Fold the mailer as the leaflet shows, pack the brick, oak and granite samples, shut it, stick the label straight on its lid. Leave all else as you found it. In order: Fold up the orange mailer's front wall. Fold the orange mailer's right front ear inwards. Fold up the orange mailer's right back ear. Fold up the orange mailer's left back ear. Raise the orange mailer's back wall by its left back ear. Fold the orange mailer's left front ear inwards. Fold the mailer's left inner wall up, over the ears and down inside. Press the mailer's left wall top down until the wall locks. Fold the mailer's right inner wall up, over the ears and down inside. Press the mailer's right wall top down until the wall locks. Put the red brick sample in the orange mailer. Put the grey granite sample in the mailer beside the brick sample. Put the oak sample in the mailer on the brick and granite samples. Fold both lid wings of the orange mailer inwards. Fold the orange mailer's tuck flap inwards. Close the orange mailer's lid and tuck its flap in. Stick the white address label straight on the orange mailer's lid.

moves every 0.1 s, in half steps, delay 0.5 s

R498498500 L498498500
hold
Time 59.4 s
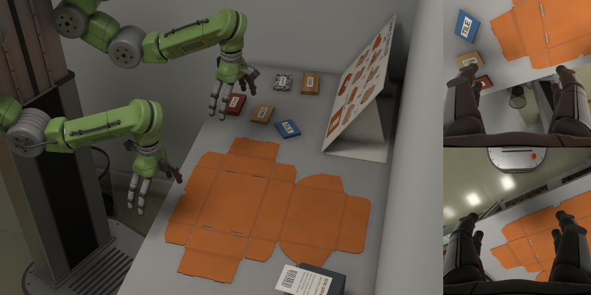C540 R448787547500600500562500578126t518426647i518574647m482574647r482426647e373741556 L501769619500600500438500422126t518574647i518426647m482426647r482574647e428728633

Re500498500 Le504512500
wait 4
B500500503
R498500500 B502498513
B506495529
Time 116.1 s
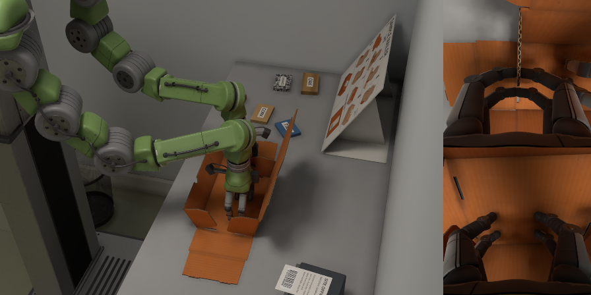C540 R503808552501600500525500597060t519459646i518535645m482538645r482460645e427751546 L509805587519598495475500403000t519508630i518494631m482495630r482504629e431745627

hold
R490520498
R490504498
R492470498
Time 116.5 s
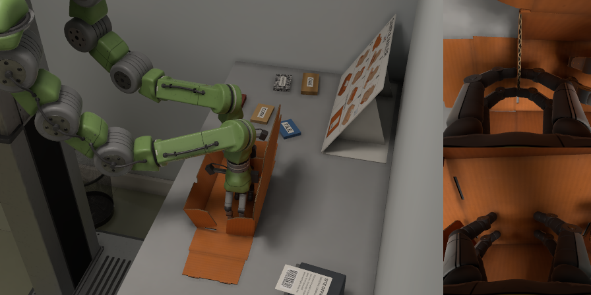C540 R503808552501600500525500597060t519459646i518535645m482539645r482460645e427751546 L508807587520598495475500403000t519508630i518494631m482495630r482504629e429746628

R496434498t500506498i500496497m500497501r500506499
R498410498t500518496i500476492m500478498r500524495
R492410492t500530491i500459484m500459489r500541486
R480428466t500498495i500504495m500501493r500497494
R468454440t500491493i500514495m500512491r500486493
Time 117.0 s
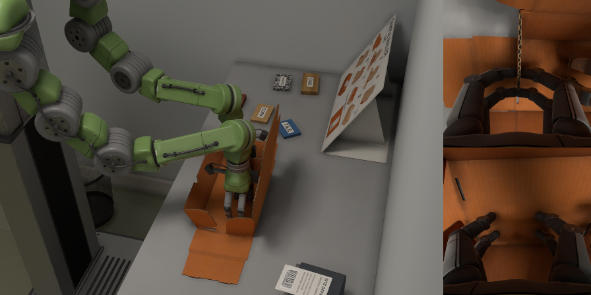C540 R503808552500600500525500597067t519456647i518539646m482542646r482458646e426751546 L508807587520598495475500403000t519508630i518494631m482495630r482504629e429746628

R461478424t500493490i500515494m500513490r500486493
R459496420t500504492i500498494m500499492r500502493
R465526432i500492496m500493495r500508496
R474554452t500504499m500493499
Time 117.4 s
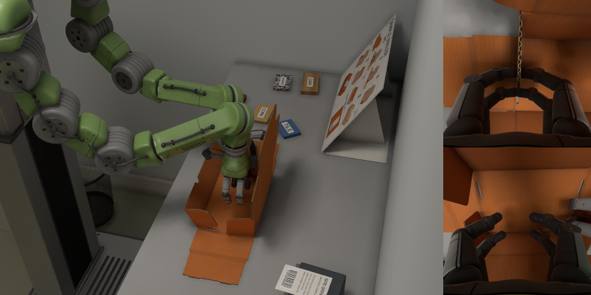C540 R502792551501600500525500597031t519474642i518520639m482524644r482479641e427749546 L509807587520598495475500403000t519508630i518494631m482495630r482504629e429746628

R484568476t500504499i500495499m500494499r500505499
R494566494t500504500i500497500r500503500
R500550502t500504500m500498500
R500532504t500505499i500498499m500498499r500502499
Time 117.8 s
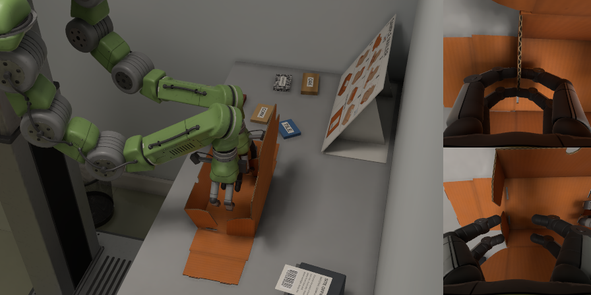C540 R494786536501600500525499597043t519470632i518529632m482529632r482471632e422750541 L509807587520598495475500403000t519508630i518494631m482495630r482504629e429746628

R498514502t500507498i500494497m500493497r500507497
Rt500499500i500499500m500499500r500501500
Rt500502499i500495498m500495498r500505498
Rt500498501i500503502m500503502r500497502
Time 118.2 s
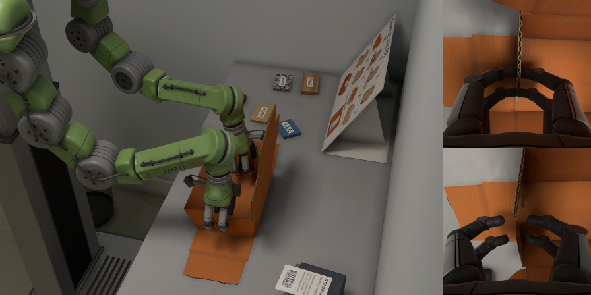C540 R491800529500600500525500597031t519475631i518522630m482522630r482478631e416755539 L509807587520598495475500403000t519508630i518494631m482495630r482504629e429746628

Rt500500501
hold
R498498502
R496498502m500501500r500499500
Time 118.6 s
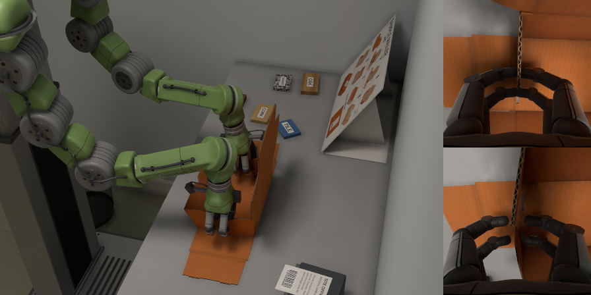C540 R491803530500600500525500597022t519480629i518518629m482518629r482482629e416755539 L509807587520598495475500403000t519508630i518494631m482495630r482504629e429746628

hold
hold
Lt499481486i501530471
hold
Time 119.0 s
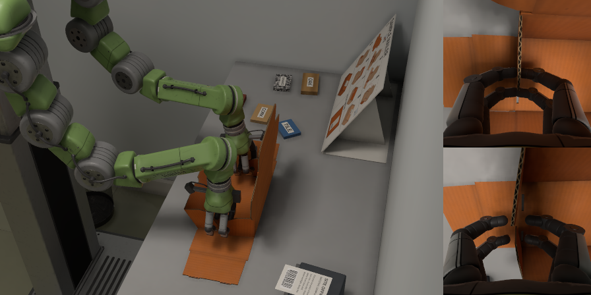C540 R491803530500600500525500597025t519479631i518520631m482520631r482480631e416755539 L509807587520598495475500403000t519508630i518494631m482495630r482504629e429746628

Rt500505500i500495500m500495500r500505500
R500500504
R500498506t500505500i500495500m500495500r500505500
R500498506t500503500i500495500m500495500r500505500
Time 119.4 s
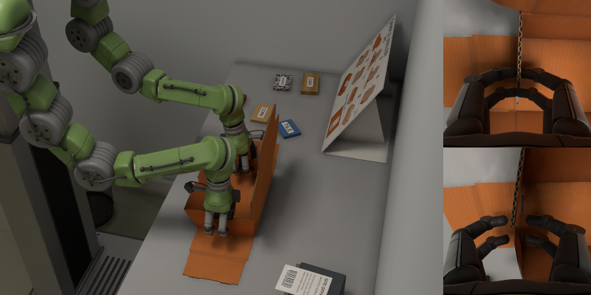C540 R491803530500600500525500597026t519479631i518521631m482521631r482479631e415756539 L509807587520598495475500403000t519508630i518494631m482495630r482504629e429746628

R500500506t500502500i500495500m500495500r500505500
R500500506t500503500i500495500m500495500r500505500
R500498506t500503500i500495500m500495500r500505500
R500498506t500504500i500495500m500495500r500505500
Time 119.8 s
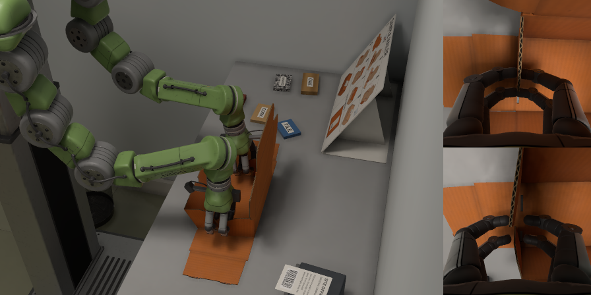C540 R491803530500600500525500597018t519483631i518517631m482517631r482483631e416756539 L509807587519598495476500403000t518508630i518494631m482495630r482504629e429746628

Rt500504500i500495500m500495500r500505500
R500500502t500504500i500495500m500495500r500506500
Rt500505500m500499500r500501500
Rt500503497i500494496m500493496r500507495 L496506502
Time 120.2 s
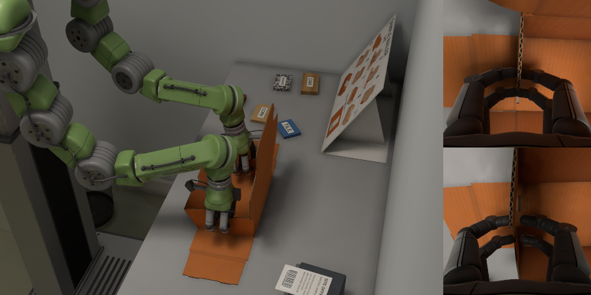C540 R491803531500600500525500597009t519486631i518511631m482512631r482488631e416756540 L509807587519598495476500403000t518508630i518494631m482495630r482504629e429746628

Rt500511491i500482486m500481486r500519486
Rt500517485i500473476m500473476r500527476
Rt500518485i500472475m500472474r500529474
R500502502
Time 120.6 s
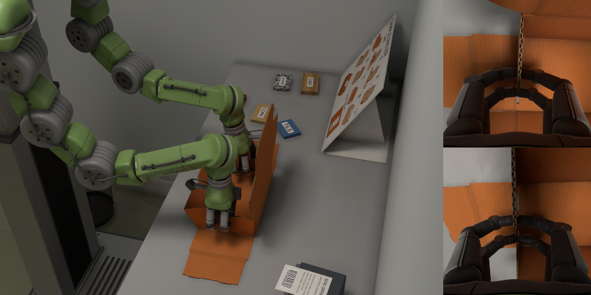C540 R491803532500600500525500597000t519491631i518507631m482508632r482492632e416755540 L509807587519598495476500403000t518508630i518494631m482495630r482504629e429746628

R504508500
R508516500m500472475
R510528498r500529475
R510538498
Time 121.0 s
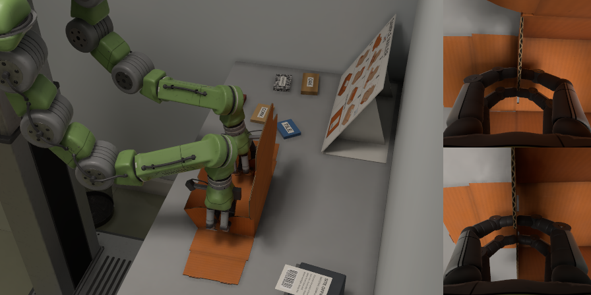C540 R491803532500600500525500597000t519492630i518506630m482507630r482492630e416755540 L509807587519598495476500403000t518508630i518494631m482495630r482504629e429746628

R508548498
R506550496
R502550498
R500550500m500472479r500529478
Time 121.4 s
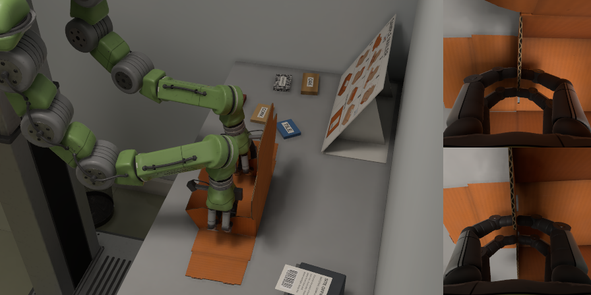C540 R493804532501600500525500597000t519491629i518506630m482507630r482492630e417755540 L509808587519598495476500403000t517508630i518494631m482495630r482504629e430746628

R498548504
R496548506i500472474m500472482r500529481
R496548504
R494544504
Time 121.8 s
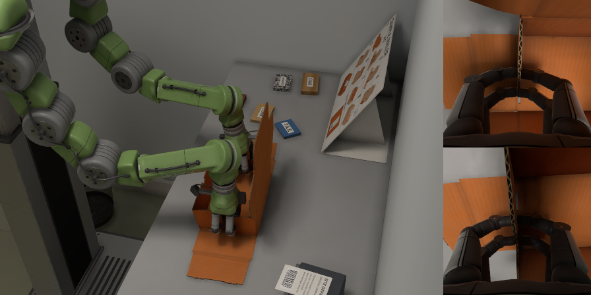C540 R495807531502600500524500597000t519492629i518506631m482508627r482492628e418755540 L508808587519598495476500403000t517508631i518494631m482495630r482504629e430746628

R492540504
hold
hold
Lt501490493i500518487m500517489r500484489
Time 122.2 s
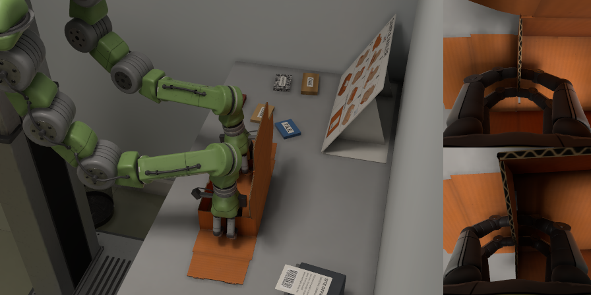C540 R496810532503600499524500597000t519492629i518506631m482507625r482491626e418755540 L508808587519598495476500403000t517508631i518494631m482495630r482504629e430746628

Lt500501500i500501500m500501500r500499500
Li500499500m500499500r500501500
Lt500502500i500499500
Lt500502500i500499499m500499499r500501499
Lt500503500i500498499m500498499r500502499
Lt500508500i500491499m500492500r500509500
Lt501513500i500484499m500486501r500515501
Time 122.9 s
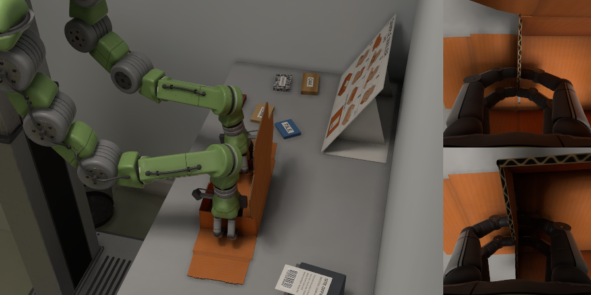C540 R496811532503600499524500597000t519492628i518507631m482507625r482491627e418755540 L508808587519598495476500403000t518509631i518493631m482494631r482505630e430746628

Lt501516501i500482500m500482501r500518501
Lt500516502i500482502m500481502r500519502
Lt500514507i500484507m500482507r500518507
Lt500509506i500490507m500488507r500512507
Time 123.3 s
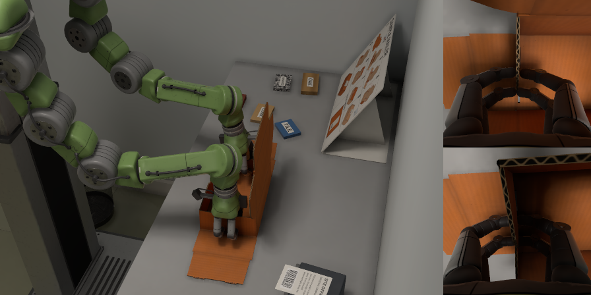C540 R496811532503600499524500597000t519492628i518507631m482507625r482491627e418755540 L508808587519598495475500403006t518512631i518490631m482491630r482508630e430746628

Li500495505
hold
hold
hold
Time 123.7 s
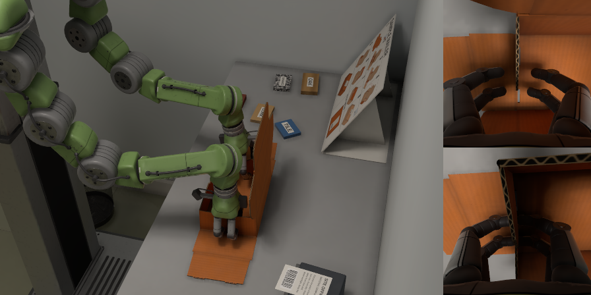C540 R496811532503600499524500597000t519492628i518507631m482507625r482491627e418755540 L508808587519598495475500403045t518531633i518470632m482471632r482528632e430746628

hold
hold
L504490500
L504468502
L506438506500502500500
